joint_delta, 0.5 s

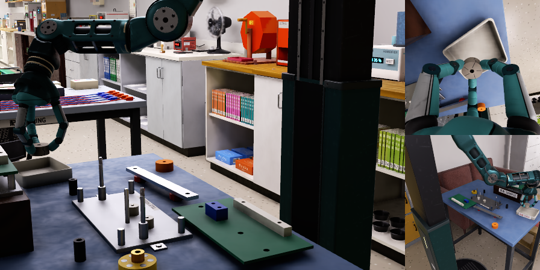R joints 32 26 64 39 -79 104, 508 -186 918, 0 1 -100, -76 -65 -1, 34, tips 0 -26 152, 21 12 151, -22 13 152. Torso joints 843. Base. Camera 681 1061 1202, -40 -89 -21, -91 41 -1

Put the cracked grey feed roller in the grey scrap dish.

R512525433502532471485t500506498i494495498m507494497 B500500500
